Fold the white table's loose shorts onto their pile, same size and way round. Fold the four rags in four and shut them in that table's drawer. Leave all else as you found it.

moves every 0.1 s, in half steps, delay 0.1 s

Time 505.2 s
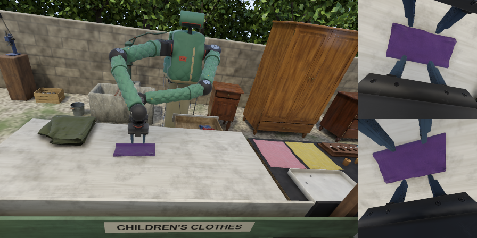C529 R460667466498599512599500517054e408567566 L456668487505595468401500483055e562604575

B500492499
hold
hold
hold
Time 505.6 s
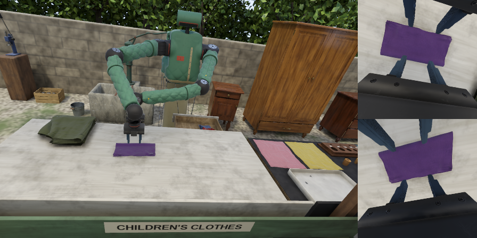C529 R456667466498599512599500517054e403566566 L453667487505595468401500483055e557604574

hold
R494500502
hold
hold
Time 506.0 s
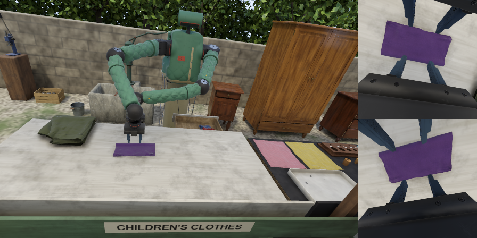C529 R456668466498599512599500517054e403567567 L452668487505595468401500483055e556604574

hold
hold
R500504506 L504502504
R496514508 L500512502
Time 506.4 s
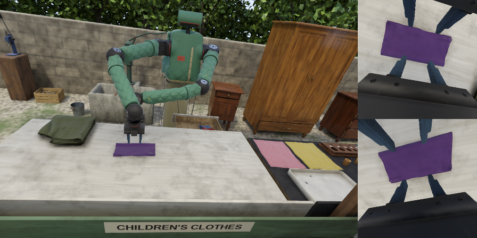C529 R456668466498599512599500517054e403567566 L453668487505595468401500483055e557604574

R494522510 L498522502
R494528510 L496526502
R496532510 L500528500
R498528508 L500526500498502500500
